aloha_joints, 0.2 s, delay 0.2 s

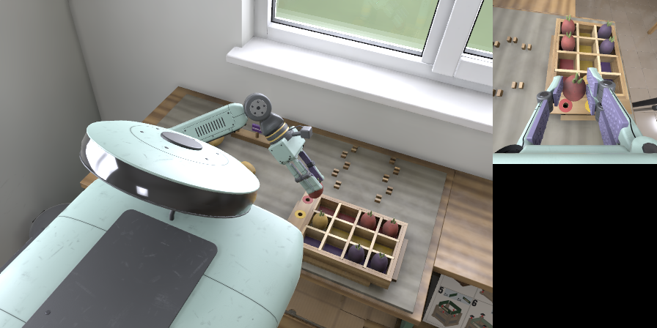R joints -72 93 69 118 42 74 37, 599 -85 140, -8 -73 -68, -99 -1 13, 35. Torso joints 561. Base. Camera -219 -288 1014, 64 31 -70, 44 -90 0
[-1.253, 1.630, 1.198, 2.063, 0.737, 1.287, 0.648, 0.29, 0.561, 0.000, 0.000, 0.000]

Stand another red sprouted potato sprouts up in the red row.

[-1.208, 1.535, 1.271, 2.091, 0.787, 1.162, 0.656, 0.22, 0.561, 0.000, 0.000, 0.000]
